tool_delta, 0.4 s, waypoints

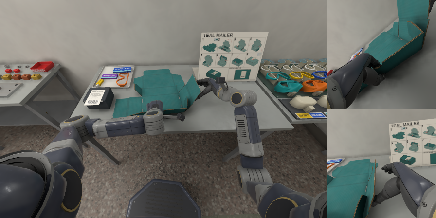R 183 422 478, -64 70 32, 27 -19 95, 96, tips 14 -12 123, 21 106 124, 4 106 125, -12 107 122, -28 103 103. L -25 502 378, 0 96 27, 6 27 -96, 0, tips 15 -40 123, 20 -52 125, 4 -52 124, -12 -51 121, -27 -49 109. Base. Head 7 51. Camera 518, 0 77 63, 100 0 0

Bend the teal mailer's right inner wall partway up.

R533491516501500501500t503501500i500500500m500500500r500499500l500501499 L499503509498499500500t502484494i500511495m500504499r500502499l500500500 B500500500
